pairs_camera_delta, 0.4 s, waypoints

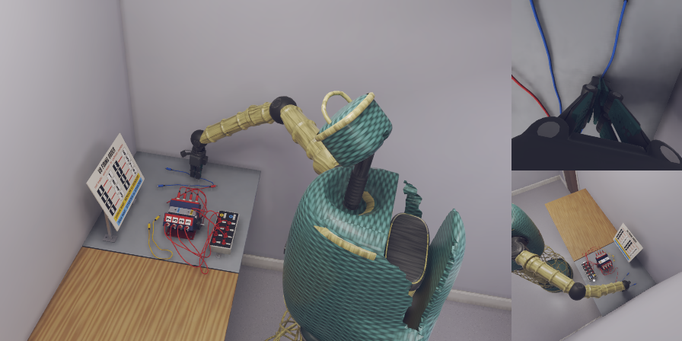R -304 20 2286, -17 74 66, 30 -59 75, 2. Base. Camera 1534, 8 -76 -65

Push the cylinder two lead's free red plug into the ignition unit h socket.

position x=+11 y=-9 z=-1 rotation rx=+0.1 ry=-1.5 rz=-1.3 grip=-2 | base forward=+0 left=+0 turn_left=+0.0
